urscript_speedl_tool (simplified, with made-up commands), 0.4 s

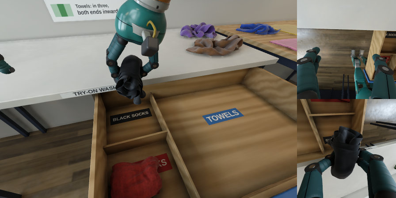R -50 154 255, -34 93 14, -91 -30 -28, 28, tips 0 -27 146, 12 18 146, -12 17 147. L -340 104 182, -1 100 0, 97 1 25, 126, tips 0 75 145, 12 -74 147, -12 -74 147. Base. Head -14 43. Camera 1046, 0 68 73, 100 0 0

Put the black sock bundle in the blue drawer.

right: speedl(in_tool([0.047, 0.041, 0.135, -0.21, 0.05, -0.05]), a=5)
right: rq_move(202)
right: set_thumb([0.000, 0.000, 0.000])
right: set_index([0.000, 0.000, 0.000])
right: set_middle([0.000, 0.000, 0.000])
left: speedl(in_tool([0.000, 0.000, 0.000, 0.00, 0.00, 0.00]), a=5)
left: rq_move(0)
left: set_thumb([0.000, 0.000, 0.000])
left: set_index([0.000, 0.000, 0.000])
left: set_middle([0.000, 0.000, 0.000])
set_base([0.000, 0.000, 0.000])
set_head([0.00, 0.00])
